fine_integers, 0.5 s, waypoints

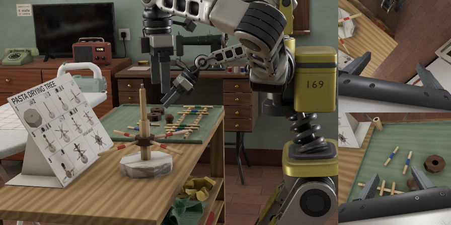R 475 -429 907, 67 25 -70, 33 -94 -2, 77. L 300 345 1135, 0 0 -100, -42 91 0, 110. Base. Camera -19 1634 1391, 22 -95 -24, -98 -22 -4
47467,-42925,90655,-27317,-4556,-11405,7733,29975,34494,113532,-6808,30668,-67,11000,0,0,0

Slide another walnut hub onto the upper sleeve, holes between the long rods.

53197,-54719,88566,-26638,-5111,-12354,7732,29999,34498,113522,-6809,30673,-59,11000,1,2,3
